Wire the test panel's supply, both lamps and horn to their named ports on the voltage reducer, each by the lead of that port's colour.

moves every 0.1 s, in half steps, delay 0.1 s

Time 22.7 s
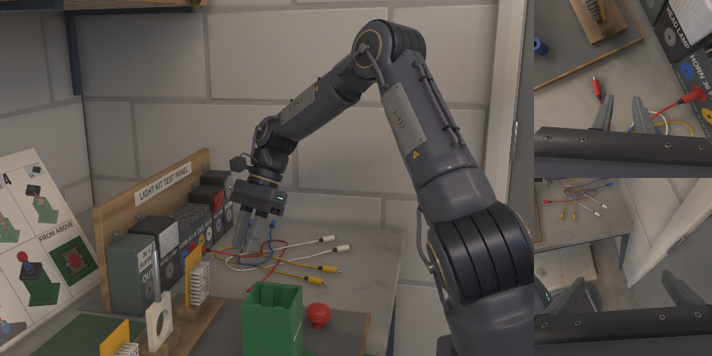C516 R641540513450578539548487587110e683490413 L486607509470591470428500570026e547512477

L532510481512464492500
L532510481512466492500
L531510484511472494500
L520508489507482496500
L509502495
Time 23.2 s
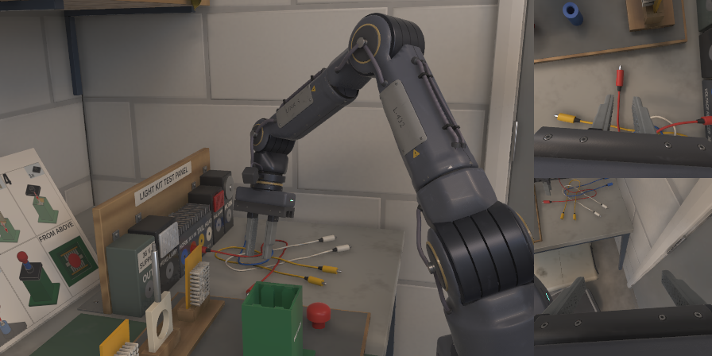C516 R641540513450578539548487587110e683490413 L494610505486595473411500545026e546510474

hold
hold
L496508489
L491520478
L487534466500502500500
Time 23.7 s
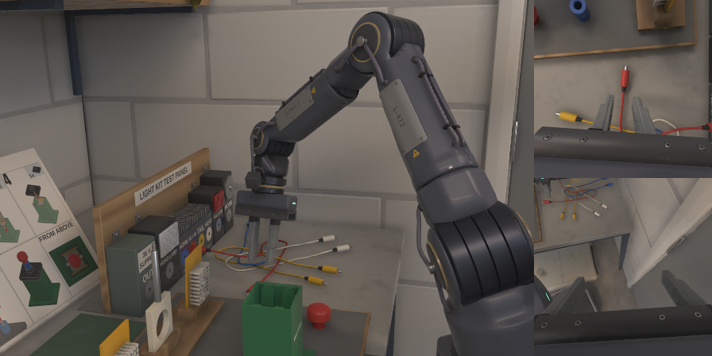C516 R641540513450578539548487587110e683490413 L494612503488596473409500542026e545509473

L487540466e492510509
L489538472
L493530483
L497524490
L500520494
